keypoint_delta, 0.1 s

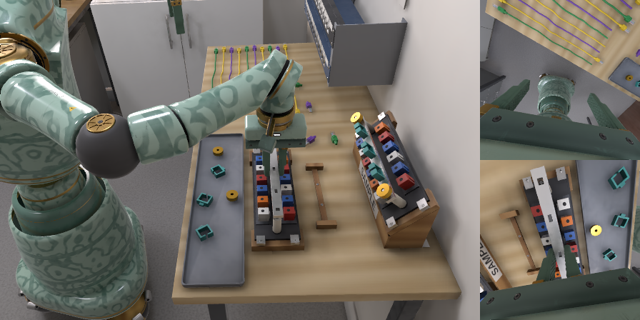R 47 541 575, 0 100 0, -100 0 0, 17. L -183 397 1004, 0 100 0, 27 0 -96, 110. Camera 625, -3 67 75, 100 4 0

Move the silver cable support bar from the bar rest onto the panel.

R500504501484500499518500499 L500500500500500500500500500
